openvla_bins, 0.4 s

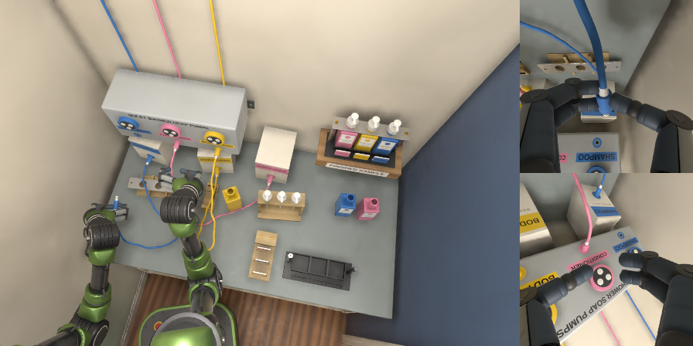R -275 -8 1146, -52 -44 73, -84 12 -53, 29, tips 0 -23 129, 12 22 130, -12 22 131. L -509 118 1261, 8 -23 97, -97 -22 2, 7, tips 0 11 125, 12 -13 131, -12 -14 131. Base. Camera 2173, -1 -38 -93

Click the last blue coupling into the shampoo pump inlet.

199 126 111 138 123 120 58 128 128 128 128 128 128 128 128 128 150 54 128 94 112 143 0 128 128 128 128 128 128 128 128 128 128 128 128
